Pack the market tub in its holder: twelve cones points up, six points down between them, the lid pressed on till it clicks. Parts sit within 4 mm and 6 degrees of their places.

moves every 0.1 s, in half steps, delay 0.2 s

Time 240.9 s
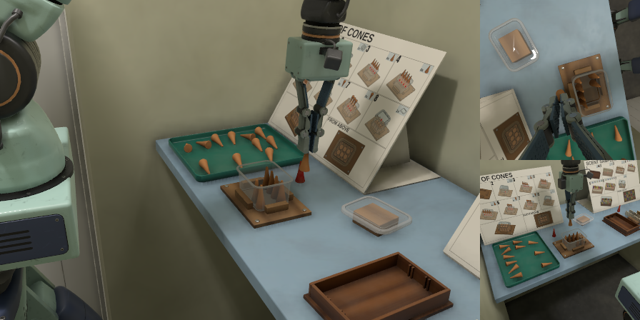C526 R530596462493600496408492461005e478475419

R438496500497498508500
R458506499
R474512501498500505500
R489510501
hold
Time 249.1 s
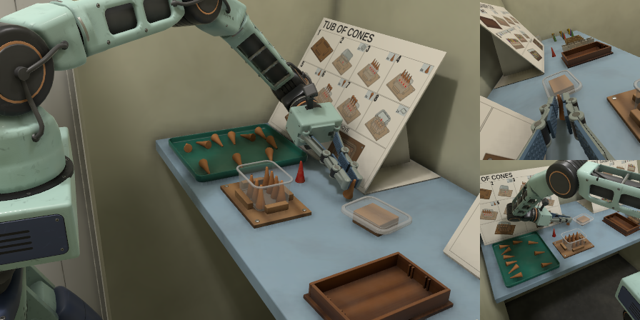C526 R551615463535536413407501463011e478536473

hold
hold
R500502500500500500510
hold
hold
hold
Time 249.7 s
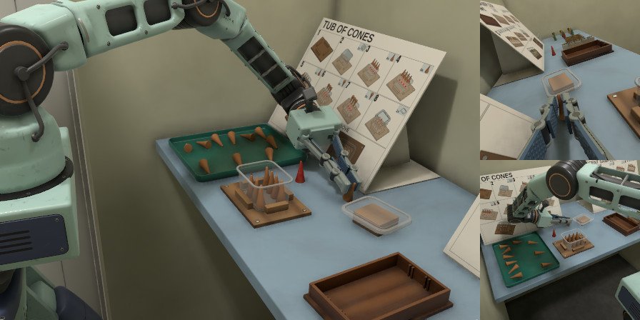C526 R551616463535536414407501462014e478537473

R500498500506500504500
R498496501517500508500
R500492500529500511500
R500490500540500515500
R500490500547500520500
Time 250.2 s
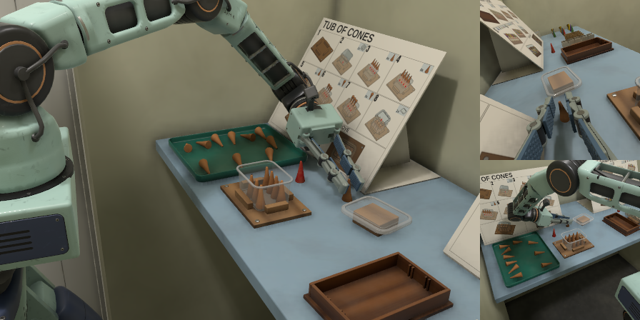C526 R551616463534541416407500462021e479533472

R500490500551500521500
R500492500551502521500
R500492500552502522500
R501492497552500522500
R503492497551500521500
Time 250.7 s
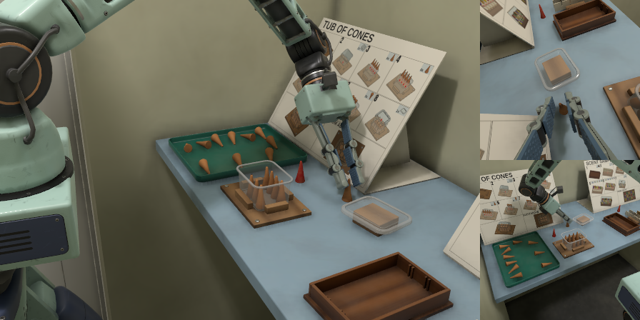C526 R552614463524577441407500462021e484505456

R501494497551500521500
R501496497549500520500
R503496497541500518500
R503498497533500514500
R501500497520500511500
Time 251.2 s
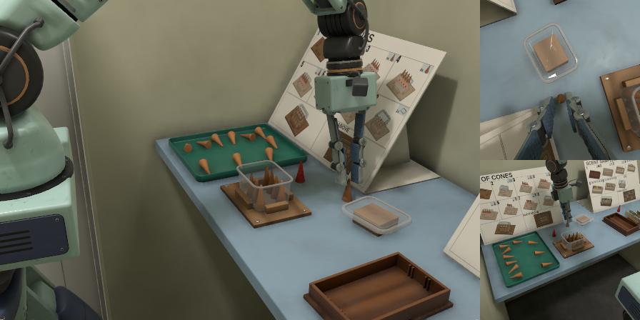C526 R552613462507598483407500462021e491491431

R500500500509500505500
hold
hold
hold
R500502500500500500485
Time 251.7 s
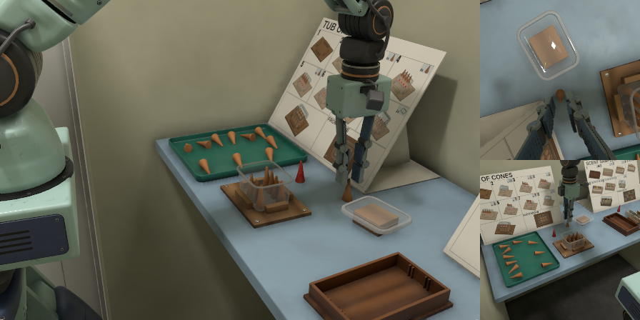C526 R552612462500600499407500462021e494490420

hold
hold
hold
hold
hold
R500492500
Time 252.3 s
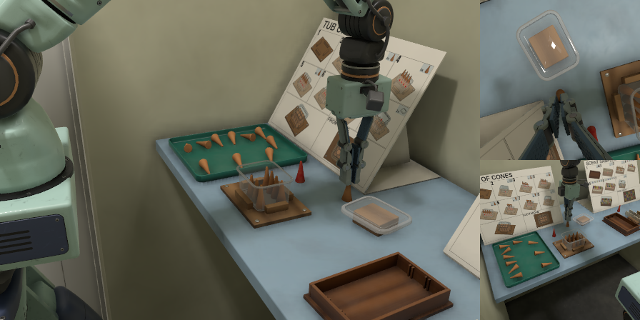C526 R552613462500600499407500462005e494490420

R497478499
R485464500501500502500
R464454503500500504500
R443452504502500508500
R426452505502498510500
R418460503501498511500
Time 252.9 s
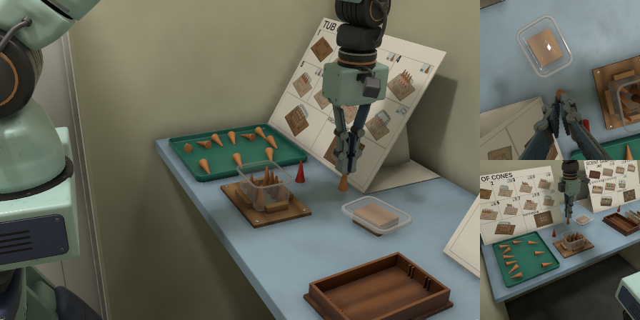C526 R549606462499600500407498462005e491485419

R414466504501498511500
R413474507501498511500
R412480505501498511500
R418486504501498511500
R432494505502498508500
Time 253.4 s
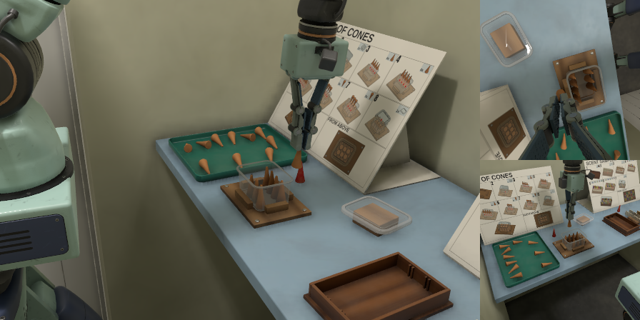C526 R527595463490600501408492461005e479474415

R447502504501498506500
R463510501
R481510502500500504500
hold
R500502500
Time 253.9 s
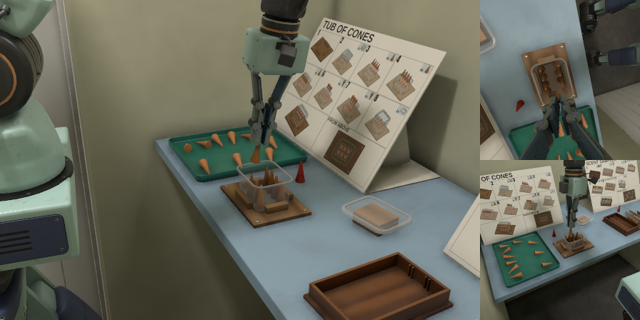C526 R510594464485599502410487459005e472469414

hold
hold
R498510501
R496524502
R495540502
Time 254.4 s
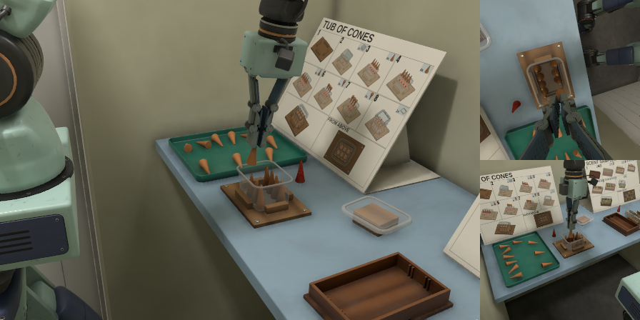C526 R509595465483599502410485459005e472470414

R492548502e516516517
R494546501
R494540501
R496528500
R496518500
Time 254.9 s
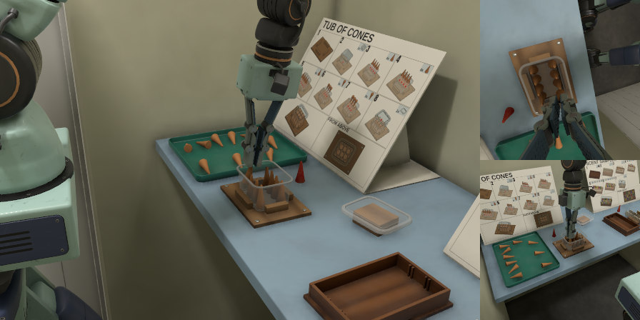C526 R507606465483599501410485459005e477474417

hold
R500502500
hold
hold
R500500500500500500504
hold
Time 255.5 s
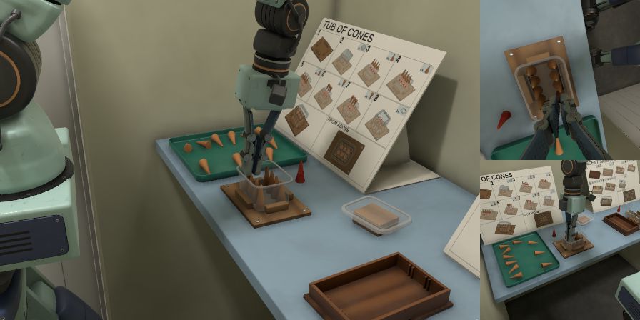C526 R507609465483599502410485459005e479475418

hold
hold
R500492500
R500476500
R502464514501500497500
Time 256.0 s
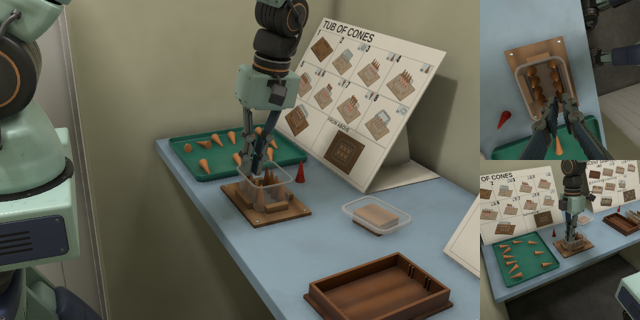C526 R507609465483599501410485459010e479475418

R509462540503502497500
R516472568503502497500
R521488589505504496500
R521500598505504496500
R522506600505504496500
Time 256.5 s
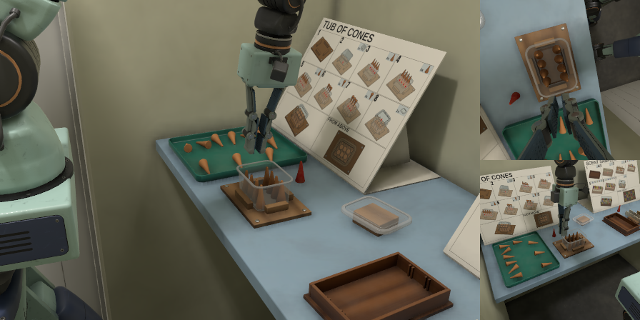C526 R509601475486599503409489460010e476473420

R522510600506504495500
R522512600506504495500
R523514599506504493500
R522514596506504493500
R519516590507504492500
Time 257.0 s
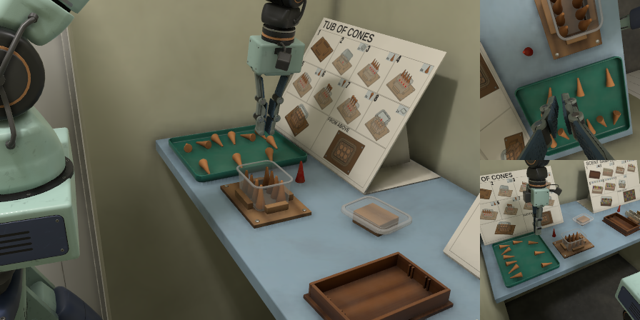C526 R515603502490599508407493463010e481483434

R518518578
R514518560505502496500
R509518538
R504514518504502498500
hold
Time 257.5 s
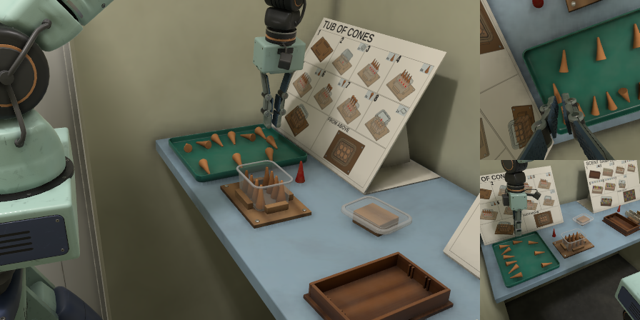C526 R519608523494599511406498465010e484495447

hold
hold
hold
R505508496500500500508
R507516490
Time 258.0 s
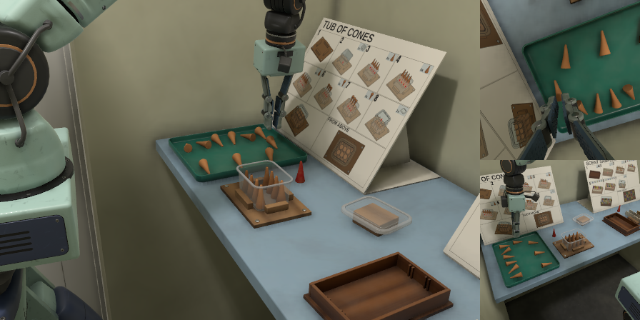C526 R519609524495599512406499466010e484497448

R508524488
R508528488
R505532491
R501532497
R500528500
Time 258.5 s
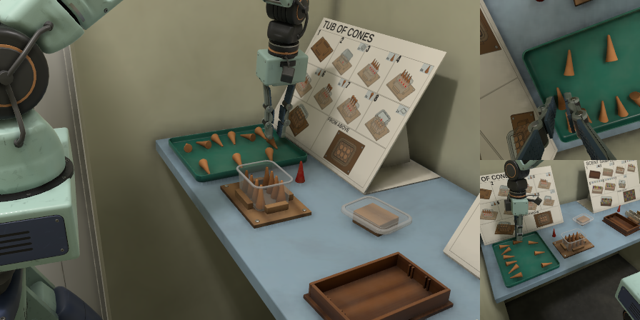C526 R521615522495599512406499466018e486498448

R500520500
hold
R500504500
hold
hold
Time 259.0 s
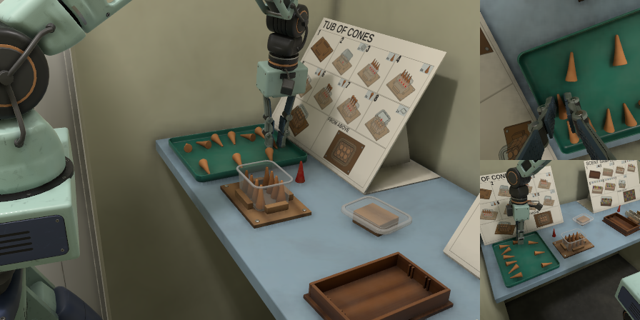C526 R521620521495599512406499466018e487501449

R500498500499500498491
hold
hold
hold
R500498500
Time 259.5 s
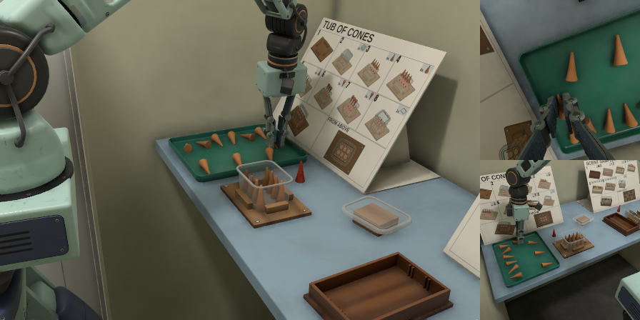C526 R521620522496599512406500466011e487501450

R501484497
R503468492495500498500
R514458472480498494500
R526458451464498488500
R537464432455498483500
R542470424451498480500
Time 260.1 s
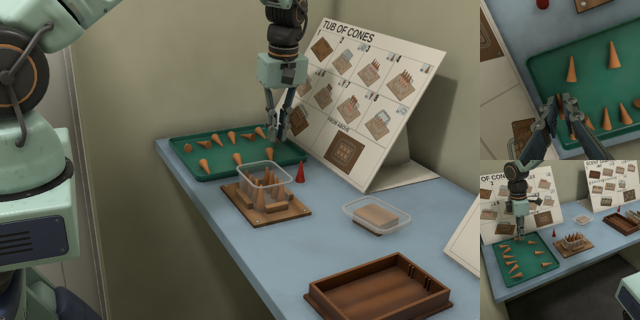C526 R522614519498600505406500466011e484499450

R544476418447500480500
R543484416447500480500
R546490413447498480500
R545494411447498480500
R547500410446498478500
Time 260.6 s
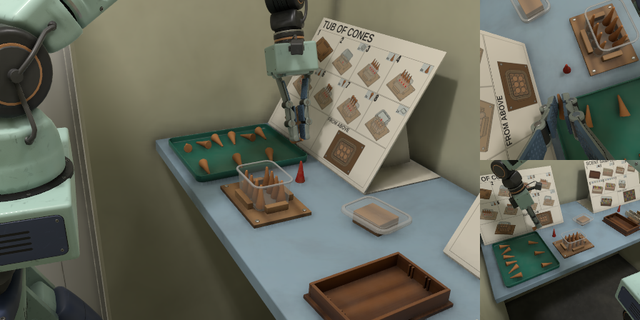C526 R532607501512594467406500465011e478503460

R546506413447498480500
R544512414449498479500
R543520416449498479500
R537530428457498482500
R528536445466498487500
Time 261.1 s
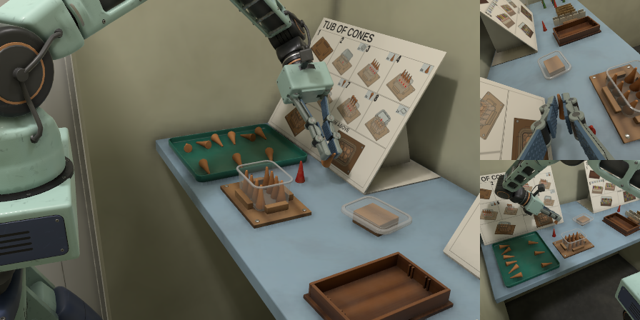C526 R545607475529561426407500463011e477517469

R516536468479498492500
R506532489491498495500
R501522497
R500512500
R498506501
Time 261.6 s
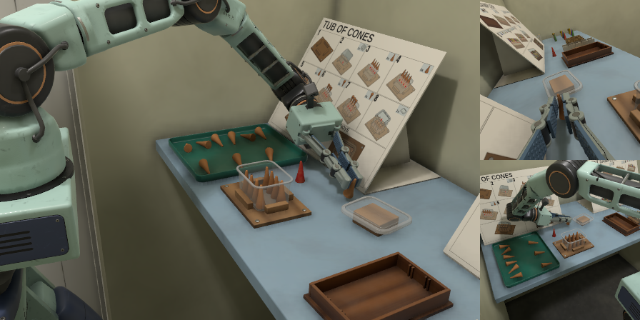C526 R551614463535536414407500462011e478536473

hold
hold
R500502500501500502510
hold
R500502500
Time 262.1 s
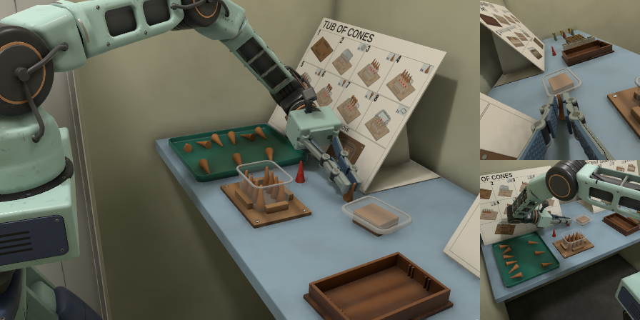C526 R551616463536535414408501462011e478537473

hold
R500498500505500502500
R500496500516500506500
R500494500529500511500
R500492500541500517500
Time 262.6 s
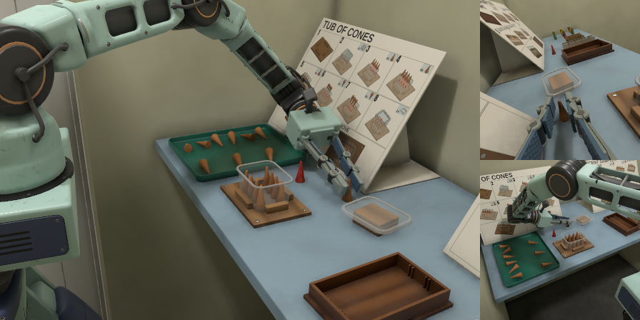C526 R551617463535537414408500462021e478536473

R500490500549500520500
R500488500551500521500
R500490500551502521500
R500492500549502521500
R499492498552500522500
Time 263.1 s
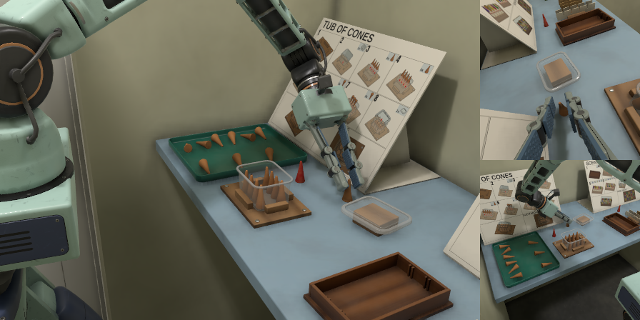C526 R552615463528570435408501462021e482510461

R501492497552500522500
R503492497551502521500
R503496497549502520500
R502496495541500517500
R502498495533500514500
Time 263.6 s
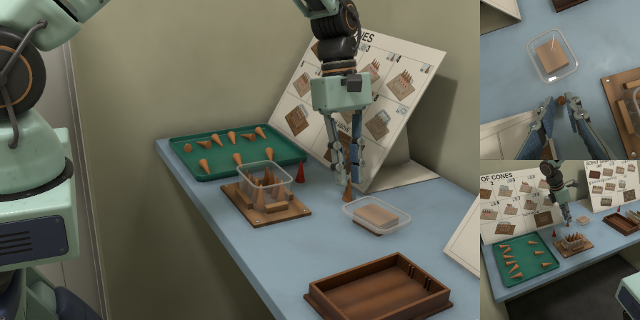C526 R552613462511596474407500462021e489492436

R500500500519500509500
R500500500509500505500
hold
hold
hold
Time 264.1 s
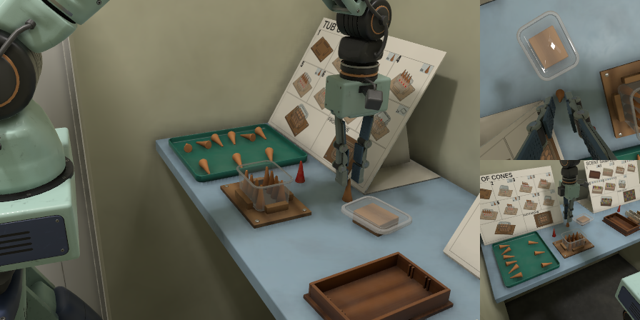C526 R552612462501600499407500462021e494490421

R500502500500500500485
hold
hold
hold
hold
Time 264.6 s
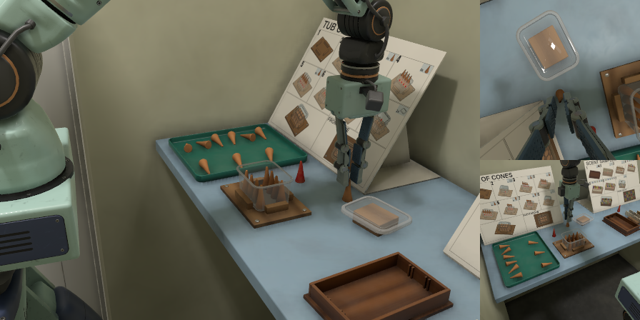C526 R552613462500600499407500462010e494490420

hold
R500490500
R497474499
R482458495
R458448490500498500500
R436444485
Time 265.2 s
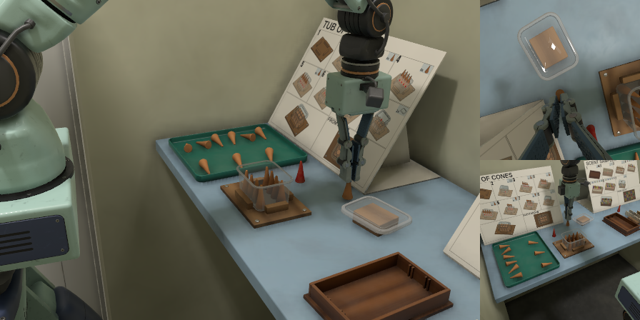C526 R552610462500600499407500462005e493489420

R421448481
R411458479498498501500
R407466479499496503500
R411476479
R423486480499498503500
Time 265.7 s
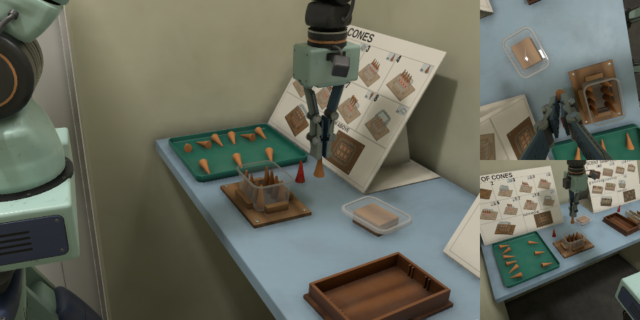C526 R535597458501600499408501461005e478474415

R441498485
R460508490
R480512494
hold
R498502501
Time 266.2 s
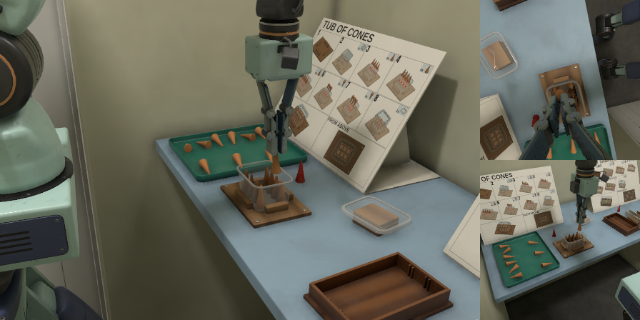C526 R517594453501600499409500459005e464465411

hold
R500500500
R500506500
R499516498
R499532498
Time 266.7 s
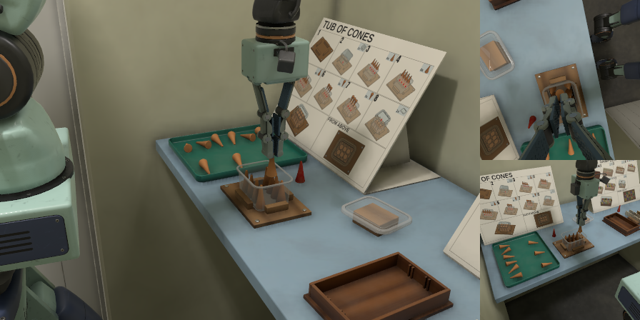C526 R516595453500600499409500459005e465465411

R500544500
R500550500
R500546500
R500534500
R500522500
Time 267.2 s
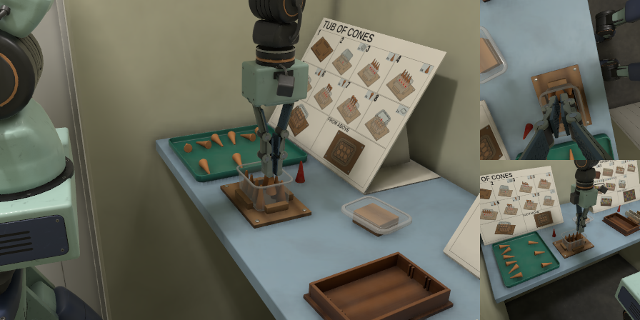C526 R516605453500600499409499459005e470469414

R500512500
hold
hold
hold
R500500500500500500504
hold
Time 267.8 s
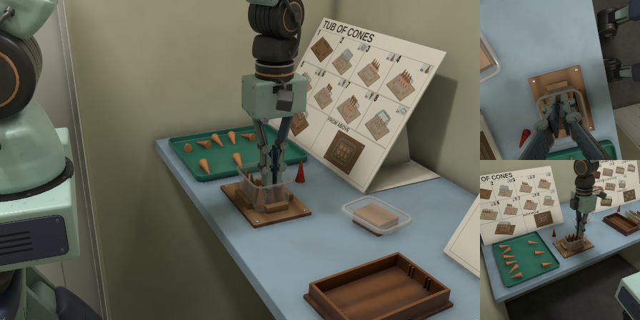C526 R516609453500600499409499459005e474471415

hold
hold
R500490500
R500476500
R496466515502500499500
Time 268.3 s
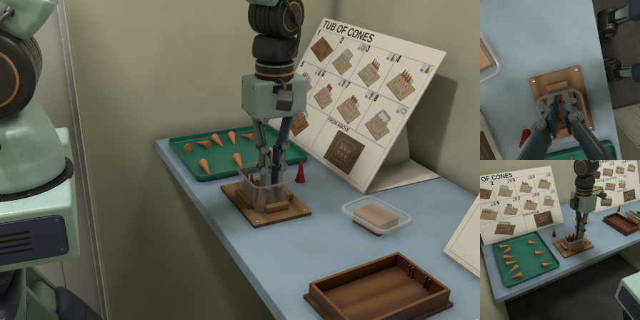C526 R516610453500600499409499459010e474471415

R491464537503502501500
R484472562503504501500
R479486584503506503500
R477498594505508502500
R476502597505508502500
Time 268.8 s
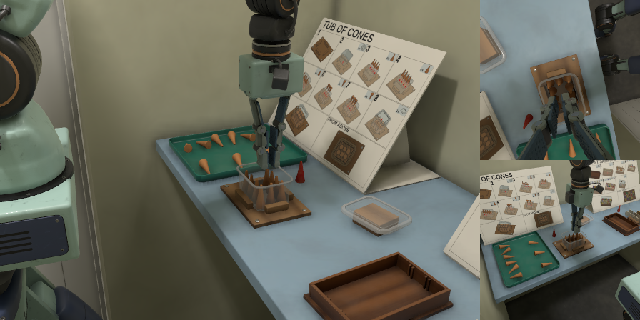C526 R514602460500600501408500461010e469469416

R476504597505508502500
R475506595505508502500
R475506595505508502500
R476506597507508501500
R476510597507508501500
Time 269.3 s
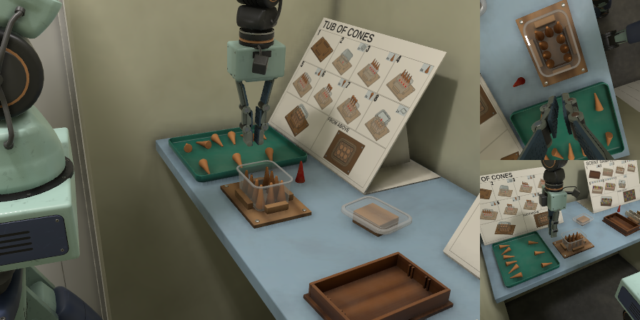C526 R508602484498600504406500467010e472473427

R476510597507508501500
R478512596504508500500
R477512594506508499500
R478512587507508501500
R482512572
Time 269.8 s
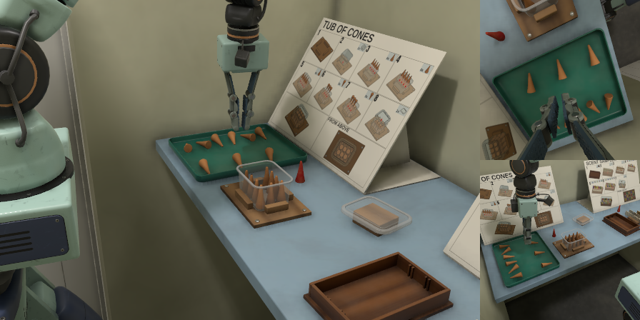C526 R501605512497600509403500475010e473481442

R487514554504504500500
R490516535
R495512518
R499506507502502499500
hold
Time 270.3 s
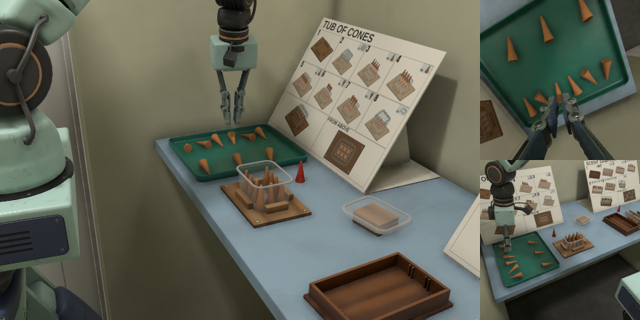C526 R496609530497599512402500480010e472489452

R500500500
hold
R501504497501500502508
R503512492
R506520489
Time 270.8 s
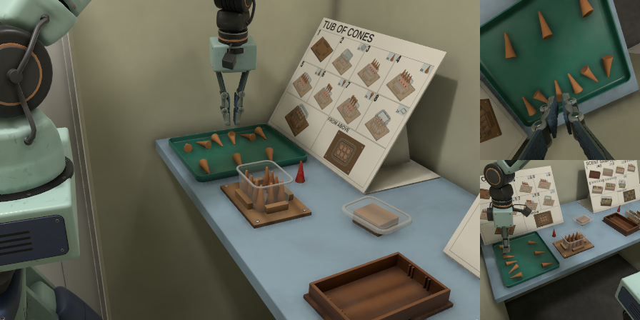C526 R496609531498599513402500481010e472490453

R507526486
R506530489
R502532495
R500530500
R498524501
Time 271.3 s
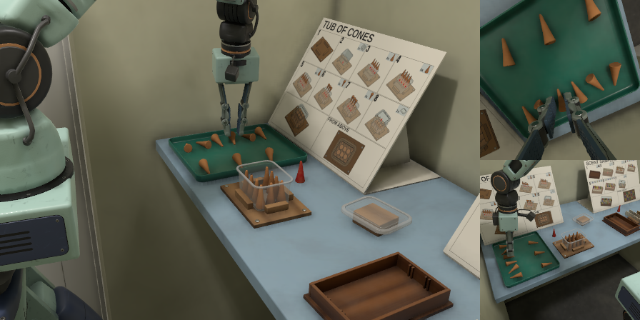C526 R497616528497599513402499481018e474491453

R500514500
hold
R500502500
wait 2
R500500500500500500491
hold
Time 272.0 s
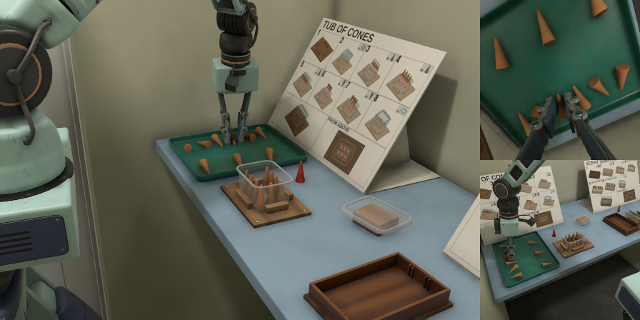C526 R497620528497599513402500481018e475494455

hold
hold
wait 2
R502492499
R503476497499500498500
R514466483490498498500
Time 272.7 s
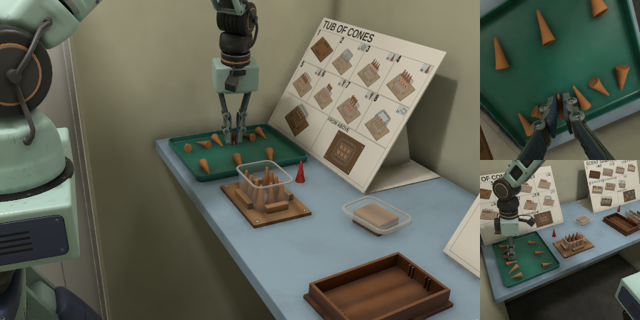C526 R497620528497599513402500481012e475494455

R533464461476496496500
R549466444466494493500
R558464434461494491500
R562466428458494490500
R563468427456494490500
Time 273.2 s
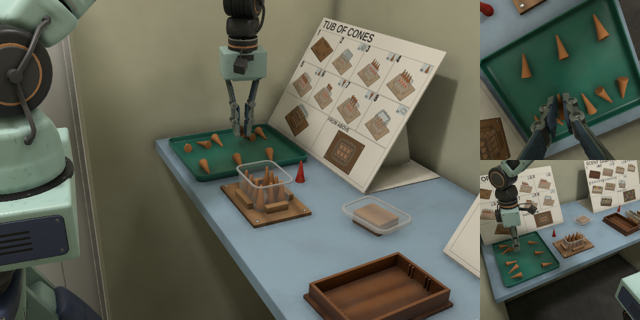C526 R503612521500600498402500478012e474492454

R565470426455494488500
R563472425457494487500
R564476423457494487500
R564480423457492487500
R566486424457492487500
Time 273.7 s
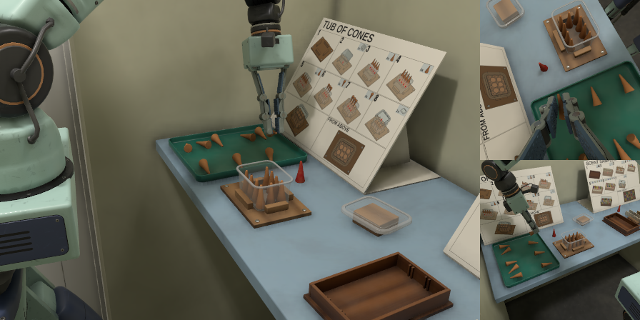C526 R520603501511592461404500473012e473498460

R564492424458494486500
R564500423458494486500
R564510423460494485500
R559524427460492485500
R555538433462492484500
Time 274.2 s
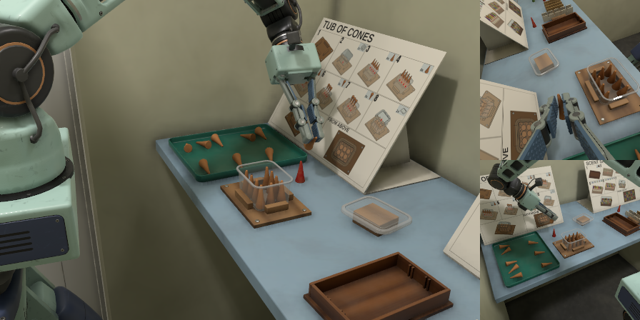C526 R537600480523568431405500468012e475509466

R544550447467494486500
R530556464473496490500
R517552479481496493500
R507540490491496495500
R501526497
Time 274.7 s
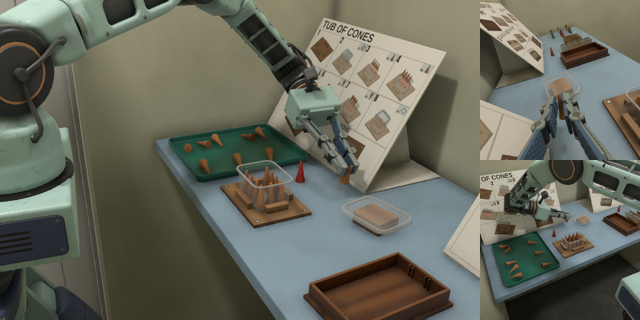C526 R550610464533540415407500463012e479530471

R500516500
R500510500
hold
hold
R500504500500500500510
